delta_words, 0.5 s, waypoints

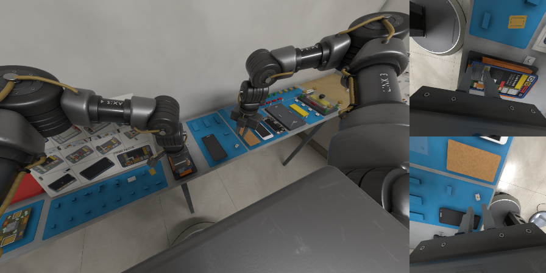R 162 459 405, 0 100 0, 80 0 -60, 19. L -104 519 270, 0 100 0, -44 0 90, 25. Base. Camera 564, 0 77 64, 100 0 0

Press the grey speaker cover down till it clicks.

R right 0 L right 2 down 5 away 2 tipaway 0 close 23 B500500500
